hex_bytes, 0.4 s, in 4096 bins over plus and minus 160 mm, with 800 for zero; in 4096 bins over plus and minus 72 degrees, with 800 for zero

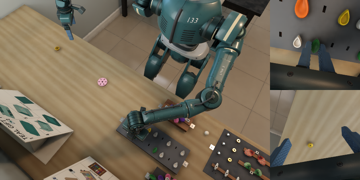R -329 745 795, -1 100 -1, 7 -1 -100, 110. L 8 926 273, 0 100 0, 81 0 -59, 17. Base. Camera 962, 1 87 50, 100 -1 0

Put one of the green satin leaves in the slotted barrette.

80080080080080080000093282F65B8007FB910E1B800800800
